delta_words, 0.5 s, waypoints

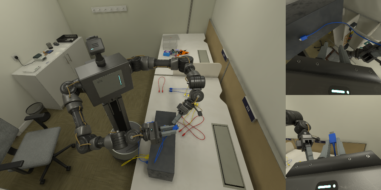R 100 621 355, 99 -12 8, 5 -19 -98, 20. L 139 735 476, -62 67 -41, -39 -72 -58, 35. Base. Camera 1127, -6 71 70, 100 9 0

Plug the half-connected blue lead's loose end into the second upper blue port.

R right 0 tipaway 0 close 20 L left 14 down 35 away 51 tipnear 13 cw 27 tipright 26 B500500500
